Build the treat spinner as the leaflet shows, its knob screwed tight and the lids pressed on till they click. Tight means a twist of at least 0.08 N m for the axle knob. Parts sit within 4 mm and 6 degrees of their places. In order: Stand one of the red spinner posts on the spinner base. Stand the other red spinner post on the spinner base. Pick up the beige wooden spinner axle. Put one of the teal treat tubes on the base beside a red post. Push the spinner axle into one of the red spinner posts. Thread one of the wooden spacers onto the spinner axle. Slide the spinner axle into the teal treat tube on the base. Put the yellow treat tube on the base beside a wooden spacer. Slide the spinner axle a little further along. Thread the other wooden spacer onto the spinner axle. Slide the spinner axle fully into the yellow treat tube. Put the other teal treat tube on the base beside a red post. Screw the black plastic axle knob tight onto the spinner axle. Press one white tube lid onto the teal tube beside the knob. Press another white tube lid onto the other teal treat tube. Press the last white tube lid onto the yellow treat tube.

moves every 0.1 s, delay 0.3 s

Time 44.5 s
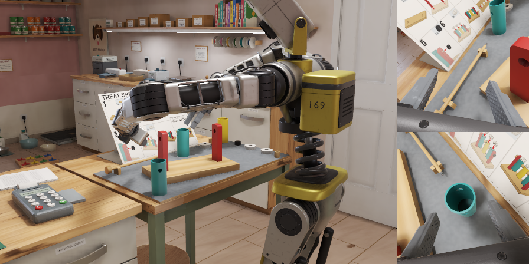C513 R491597692446582480466501594070e587523705 L448590621498546589586547478070e473541511

L500500488498482487500e503472503
L500501491498487491500e503488498
L501503492498489492500e502497497
L502502492498490492500e502499497
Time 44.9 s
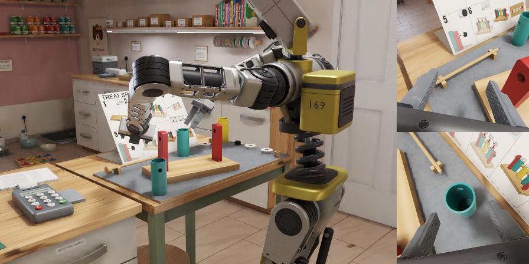C513 R491597692446582480466501594070e587523705 L448590616479550584597522511070e475526510

L502501493499490492500e502498497
L502501491498486489500e503498496
L505501486497478484500e504498493
L508501482496473480500e504501492
